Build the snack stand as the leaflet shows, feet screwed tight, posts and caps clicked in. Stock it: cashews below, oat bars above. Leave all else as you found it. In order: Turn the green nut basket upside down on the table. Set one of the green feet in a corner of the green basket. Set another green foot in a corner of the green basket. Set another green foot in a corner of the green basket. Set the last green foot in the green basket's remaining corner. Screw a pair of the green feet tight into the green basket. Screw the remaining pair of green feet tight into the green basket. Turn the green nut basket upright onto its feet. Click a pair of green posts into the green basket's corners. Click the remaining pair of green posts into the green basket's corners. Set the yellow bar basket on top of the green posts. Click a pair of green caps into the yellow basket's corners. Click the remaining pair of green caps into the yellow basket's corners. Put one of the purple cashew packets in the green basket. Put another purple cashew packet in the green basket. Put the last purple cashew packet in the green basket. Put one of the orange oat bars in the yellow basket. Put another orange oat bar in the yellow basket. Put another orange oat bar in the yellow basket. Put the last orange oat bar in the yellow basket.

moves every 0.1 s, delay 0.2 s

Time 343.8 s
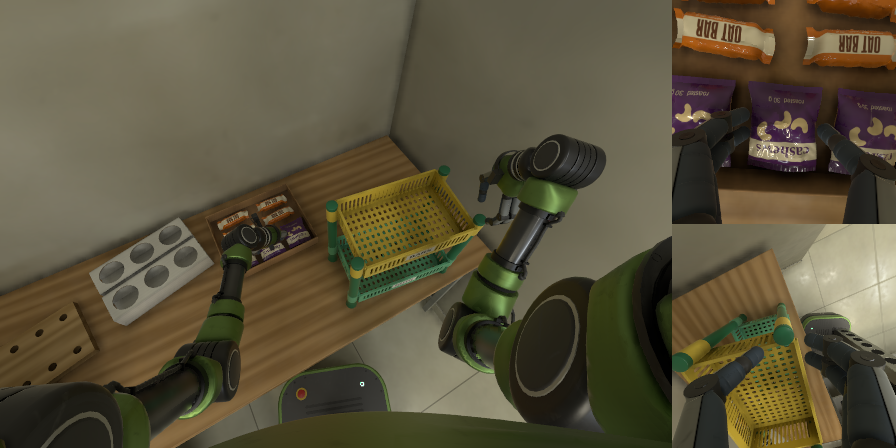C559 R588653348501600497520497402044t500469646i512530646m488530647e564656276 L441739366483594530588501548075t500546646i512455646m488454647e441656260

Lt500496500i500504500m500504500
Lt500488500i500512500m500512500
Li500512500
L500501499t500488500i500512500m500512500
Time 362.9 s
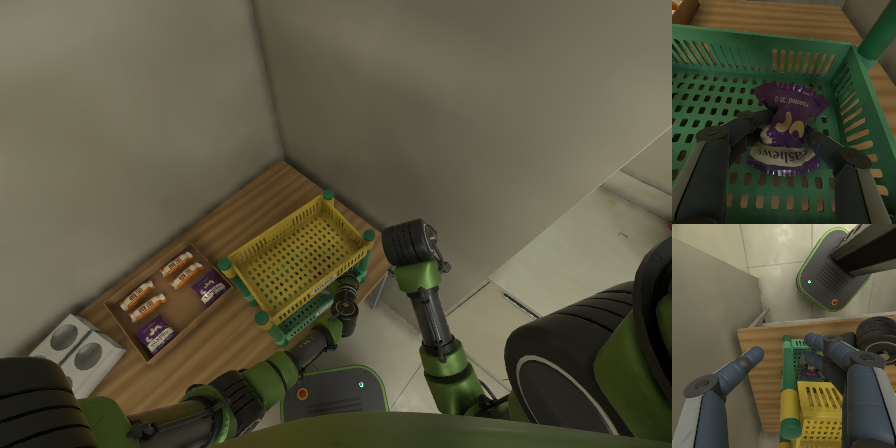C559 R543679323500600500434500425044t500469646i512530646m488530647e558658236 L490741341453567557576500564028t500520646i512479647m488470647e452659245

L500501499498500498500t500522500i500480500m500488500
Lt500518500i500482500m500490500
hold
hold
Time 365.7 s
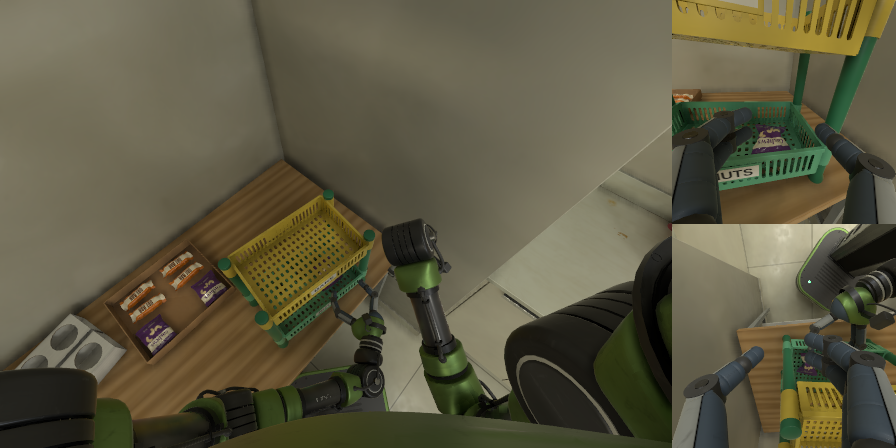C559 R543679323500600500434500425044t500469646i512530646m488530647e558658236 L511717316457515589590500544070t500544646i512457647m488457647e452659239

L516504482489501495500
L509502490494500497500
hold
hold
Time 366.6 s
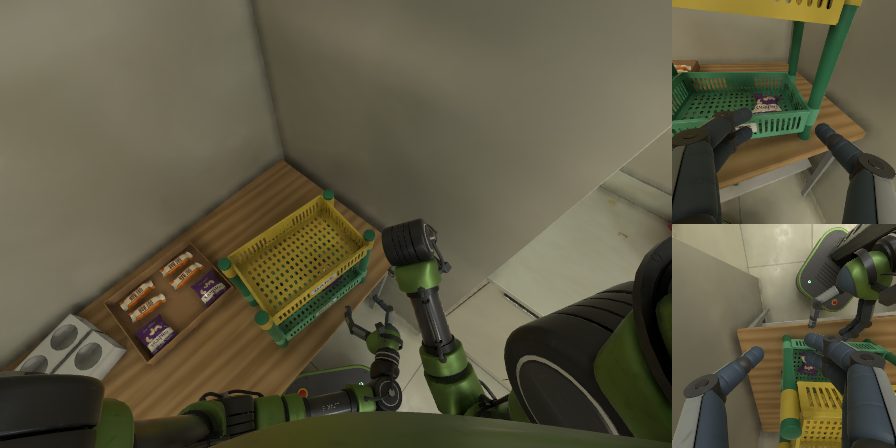C559 R542679323500600500434500425044t500469646i512530646m488530647e558658236 L518719308459531586590500543070t500544646i512457647m488457647e451659238

L480430484482486469500
L474421486479482464500
L469418491476480460500
L464420499475477458500
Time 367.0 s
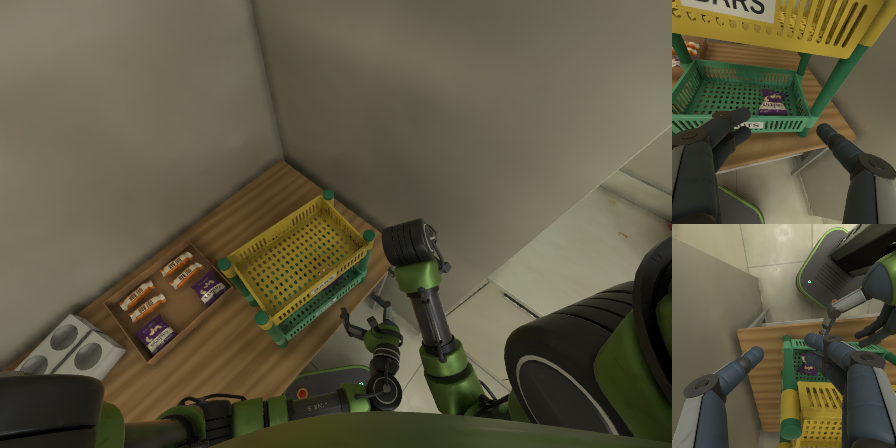C559 R542679323500600500434500425044t500469646i512530646m488530647e558658236 L514703304461555574582484555073t500545646i512456647m488456647e436659235

L459425507474475457500
L455433516475472458500
L451440523475470459500
L450450530476469460500
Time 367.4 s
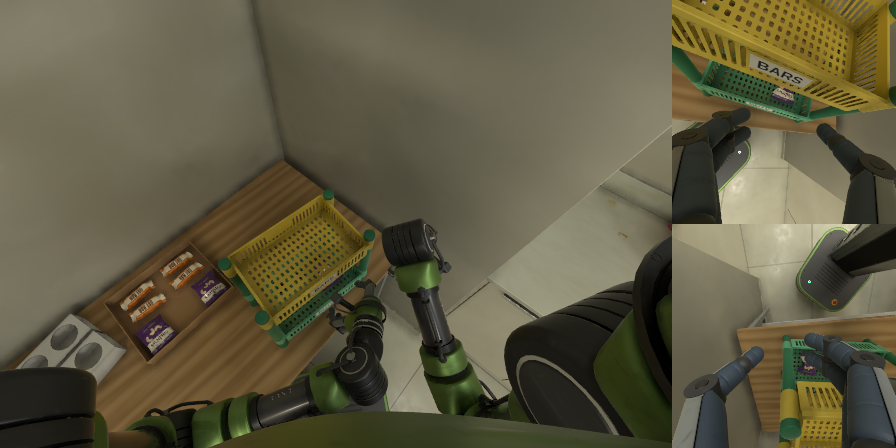C559 R543679323500600500434500425044t500469646i512530646m488530647e559658236 L503679304479587546553471579073t500545646i512455647m488455647e429658229

L449459535477469462500
L447468541478468464500
L445475545478466466500
L442482550478463466500
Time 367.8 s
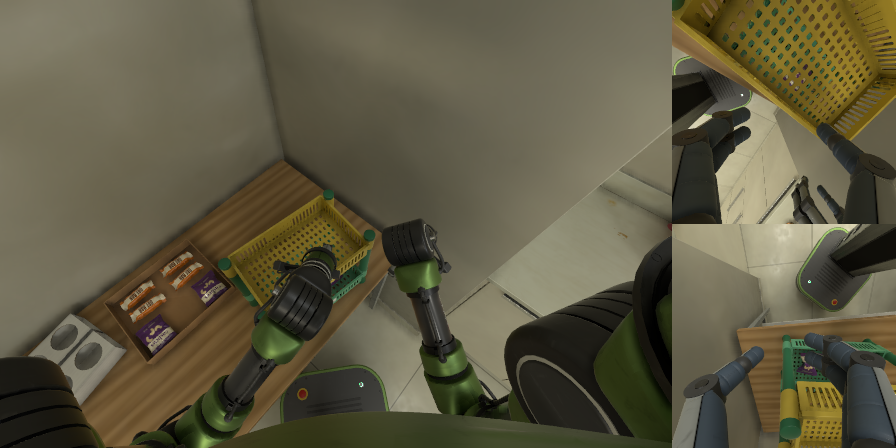C559 R543679323500600500434500425044t500469646i512530646m488530647e559658237 L487664312511598518511481598073t500545646i512455647m488455647e438659228

L440488554478461467500
L438495557479459468500
L437500558479457469500
L437506558480456470500
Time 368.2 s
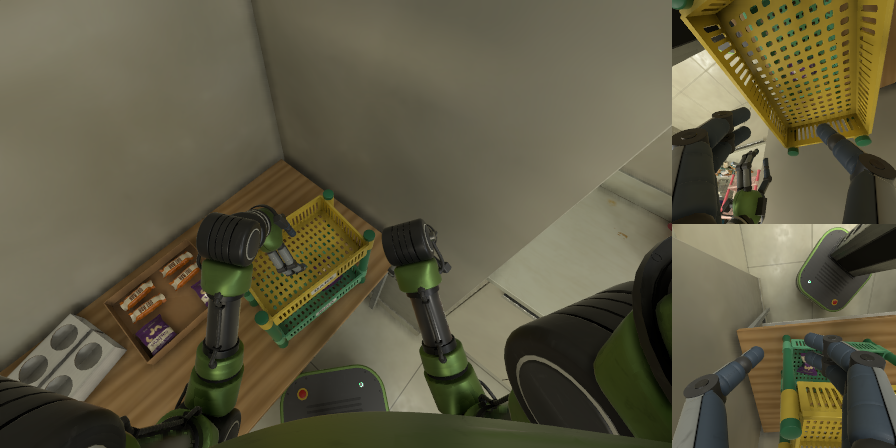C559 R542679323500600500434500425044t500469646i512530646m488530647e558658236 L470659328544590505468510594073t500545646i512455647m488455647e443659243

L439510557481454470500
L442515555482453472500
L444519553482452473500
L447522550483452474500
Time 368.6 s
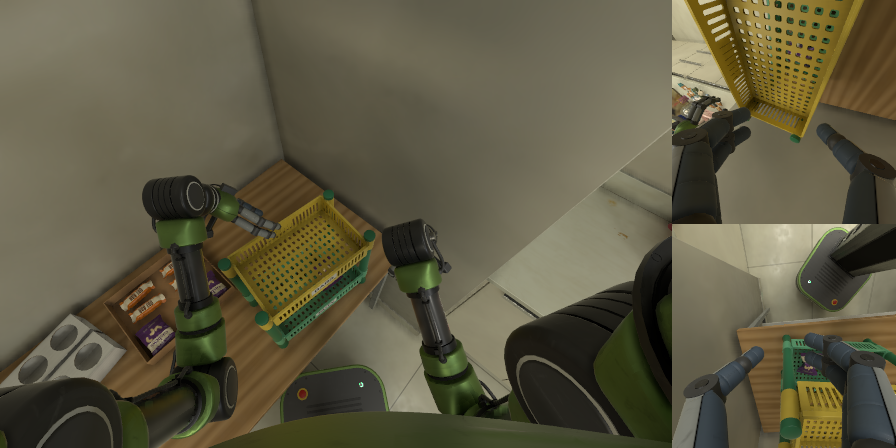C559 R543679323500600500434500425044t500469646i512530646m488530647e559658236 L451660347568572515438545564073t500545646i512455647m488455647e438657257

L449525547484451474500
L452527542485450475500
L454529538485449475500
L458530533485449475500
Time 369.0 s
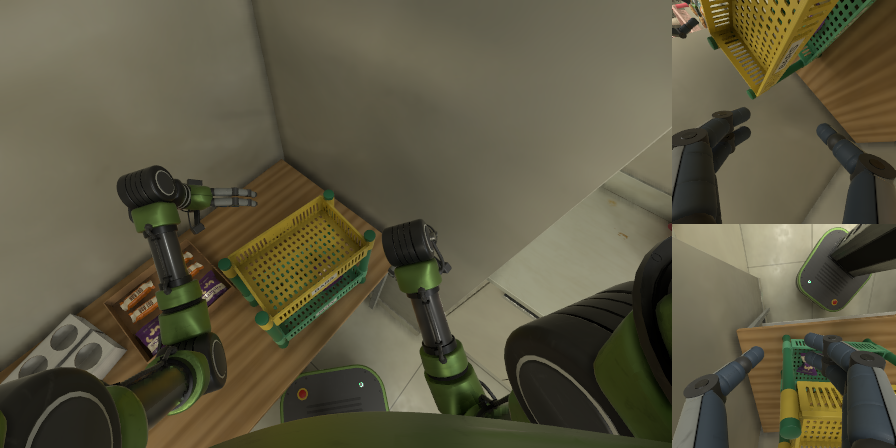C559 R543679323500600500434500425044t500469646i512530646m488530647e559658236 L434667364573555541435574517073t500545646i512455647m488455647e433655263

L461531529486449476500
L463531523486449476500
L466532518487449476500
L469533512487449475500
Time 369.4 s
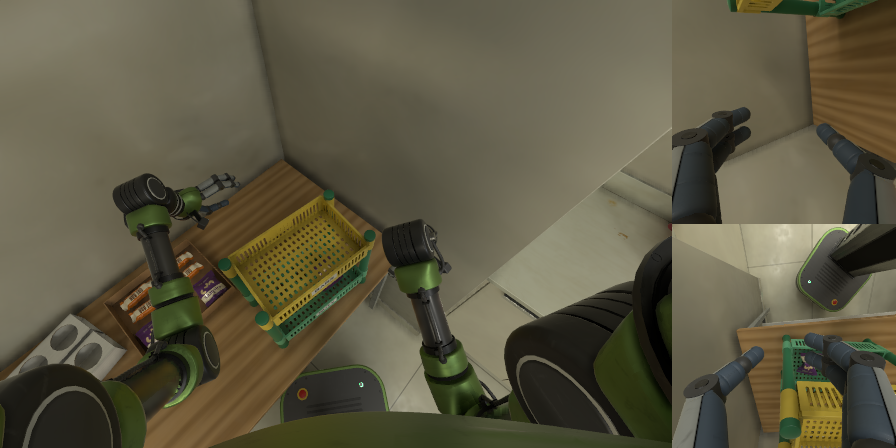C559 R543679323501600500434500425044t500469646i512530646m488530647e559658236 L420677376556546569461588473073t500545646i512455647m488455647e431654264

L471533507488448475500
L474533500488448475500
L476533494488448475500
L479534488489449474500
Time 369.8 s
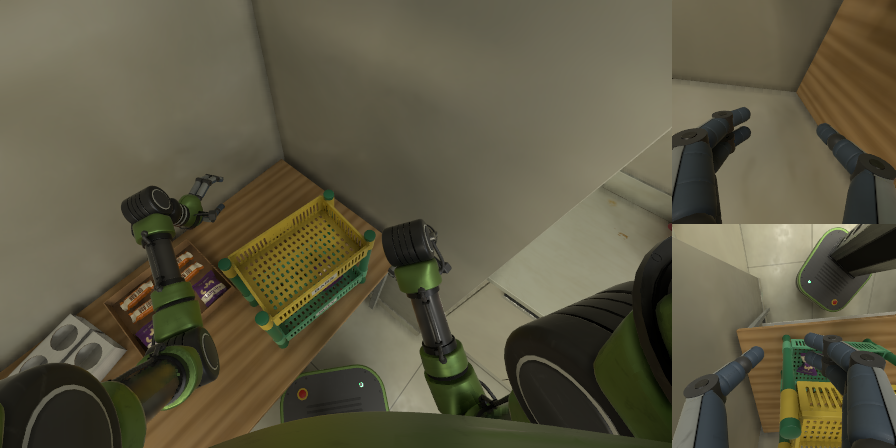C559 R543679323501600500434500425044t500469646i512530646m488530647e559658236 L409687380523545586508587452073t500545646i512455647m488455647e431655262

L481533483489449473500
L483533476490450473500
L484532470490450472500
L486532463490450472500
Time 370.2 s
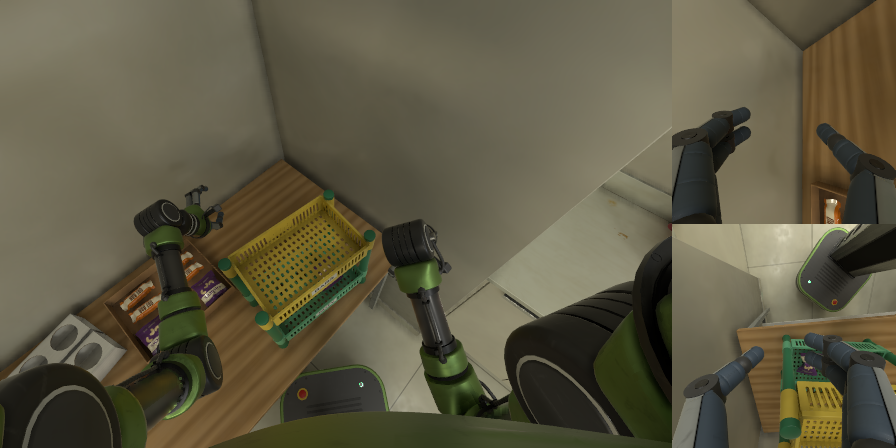C559 R543679323501600500434500425044t500469646i512530646m488530647e559658236 L402698377489555583558572461073t500545646i512455647m488455647e433656258

L487532457491450471500
L488533450491450471500
L489532445492450470500
L490532438493451470500
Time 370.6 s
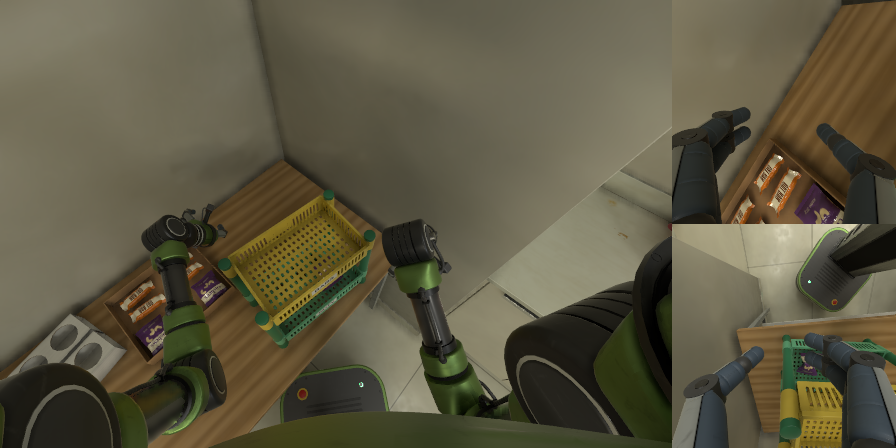C559 R543679323500600500434500425044t500469646i512530646m488530647e559658236 L396709365467570564589545497073t500545646i512455647m488455647e436658251

L491532433493451470500
L493534431494454471500
L494534434495458473500
L496534447497468479500
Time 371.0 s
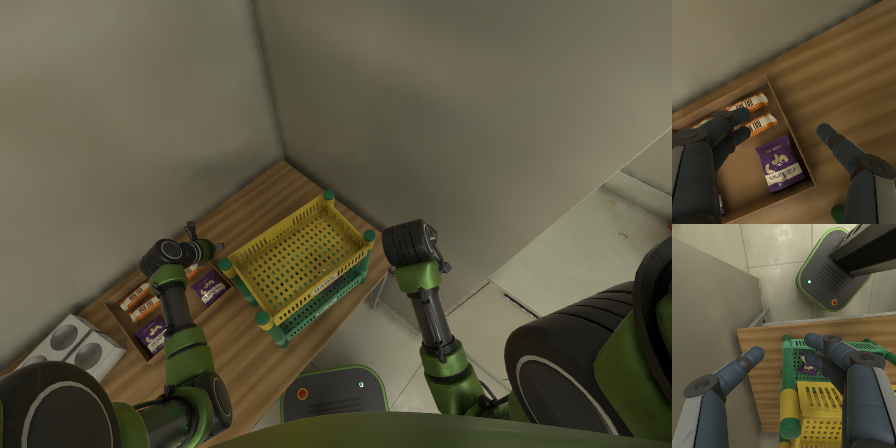C559 R543679323500600500434500425044t500469646i512530646m488530647e559658236 L393720345465586538588516544073t500545646i512455647m488455647e441659241

L498532466498480487500
L500525483499490494500
L500514493
L500506497
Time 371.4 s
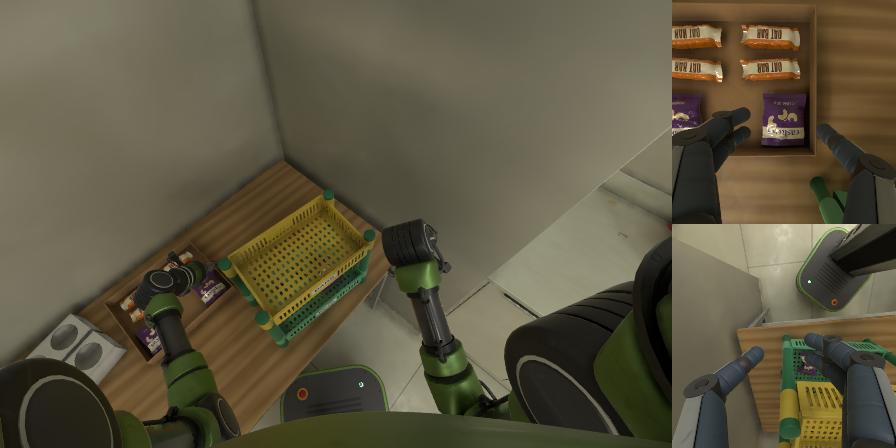C559 R543679323500600500434500425044t500469646i512530646m488530647e559658237 L392731329475594525570500571073t500545646i512455647m488455647e444660236

hold
hold
hold
L499507500
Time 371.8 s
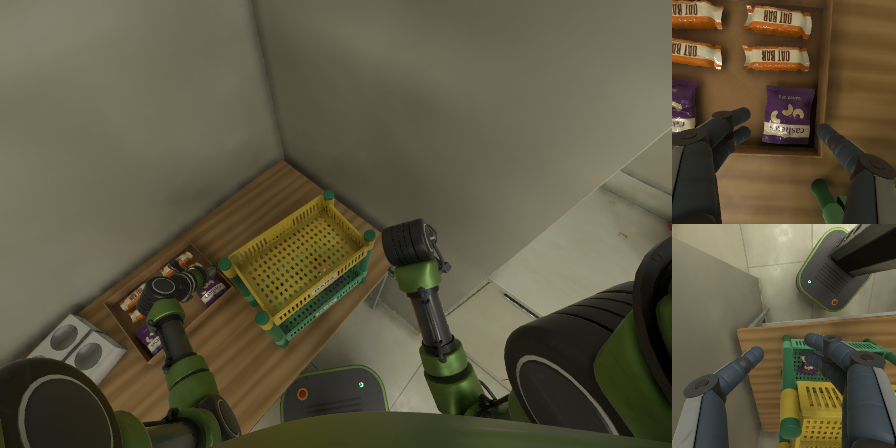C559 R543679323501600500434500425044t500469646i512530646m488530647e559658236 L392734328475594524569500573073t500545646i512455647m488455647e444660235

L498516502
L497527503
L496533504
L497536503500499500500
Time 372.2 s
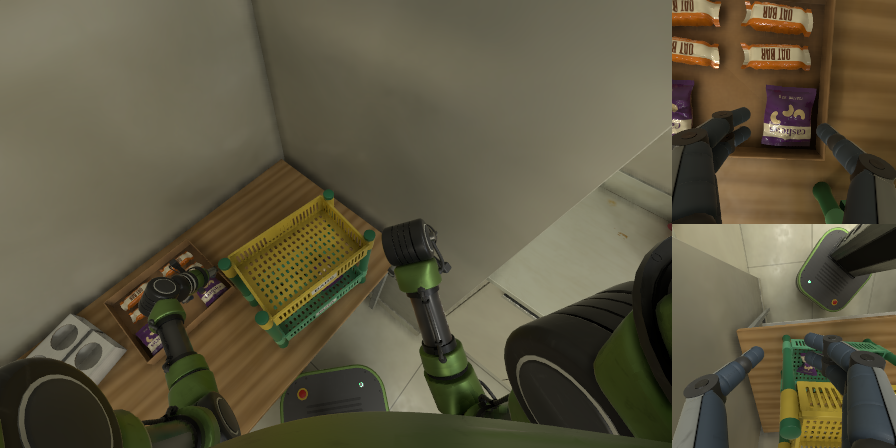C559 R543679323500600500434500425044t500469646i512530646m488530647e559658236 L391738329475594524569500573073t500545646i512455647m488455647e442660237

L497534502
L499530500
L500523499
L501515498
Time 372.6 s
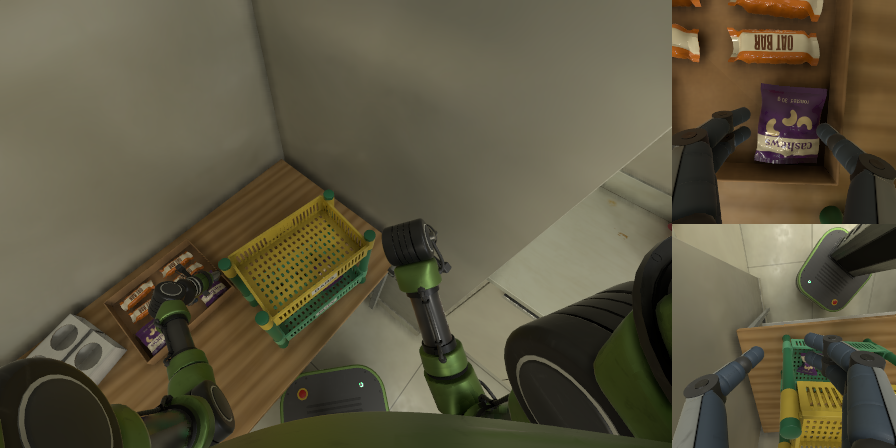C559 R543679323501600500434500425044t500469646i512530646m488530647e559658236 L390749330475594523568500573073t500546646i512455647m488455647e439659242

hold
L500503499
Lt500497500i500504500m500504500
Lt500489500i500511500m500512500
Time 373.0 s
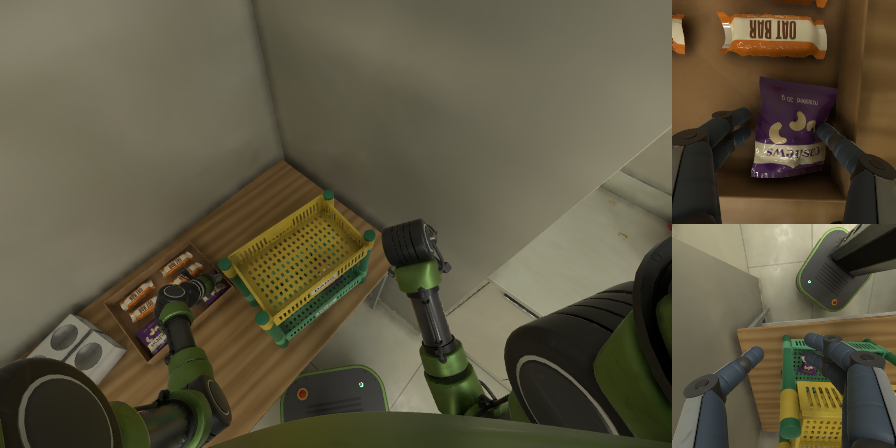C559 R543679323500600500434500425044t500469646i512530646m488530647e559658236 L390753330475594523568500573073t500546646i512455647m488455647e438659243

Lt500489499i500511499
Lt500489499i500512499m500512500
Lt500488500i500512500m500512500
Lt500488500i500512500m500512500
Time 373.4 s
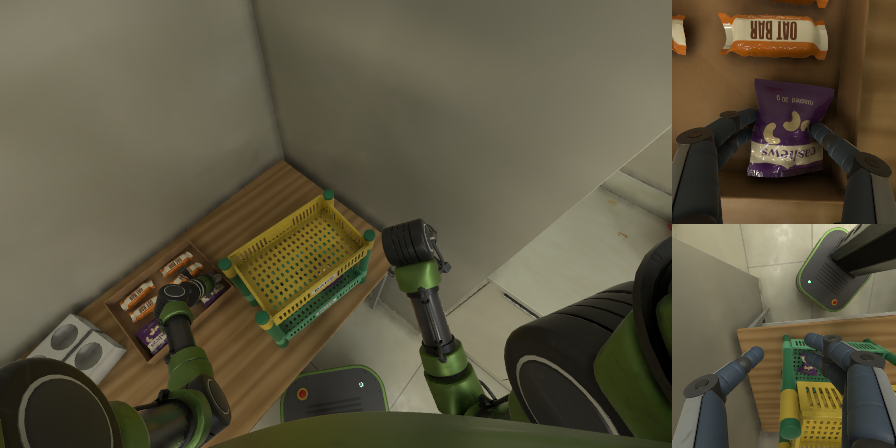C559 R543679323500600500434500425044t500469646i512530646m488530647e559658237 L390753330474594523568501573057t500536645i512466647m488460647e438659244

Lt500490500i500505500m500512500
Lt500494500i500506500m500512500
Lt500495500m500512500
Lt500496499i500504499m500502499
